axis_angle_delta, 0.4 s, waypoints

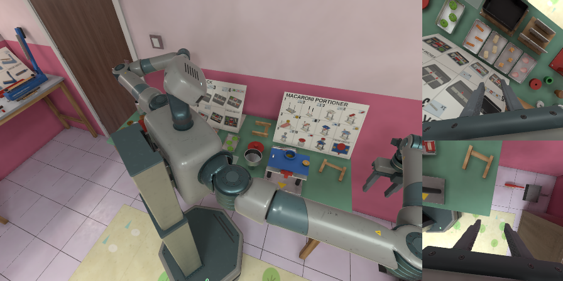R 609 -469 197, 0 0 -100, 57 -82 0, 63. L 343 531 210, 0 -1 -100, -97 25 0, 43. Base. Camera -127 -495 987, 34 60 -73, 83 -56 -7

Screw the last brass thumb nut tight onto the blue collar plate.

right position: 0.0 0.0 0.0
left position: -3.2 13.5 -1.6; rotation: 0.03 0.00 1.00 19.0
base: 0.0 0.0 0.0
